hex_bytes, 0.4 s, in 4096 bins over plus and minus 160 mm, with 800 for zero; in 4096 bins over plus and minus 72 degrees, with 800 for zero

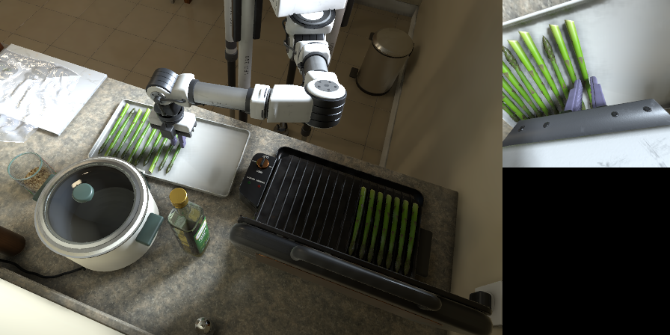R -182 812 539, 0 100 -1, 96 0 -27, 16. Base. Camera 1756, 3 87 49, 100 -3 0

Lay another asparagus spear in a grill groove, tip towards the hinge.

80B809865800800800DA6800800800
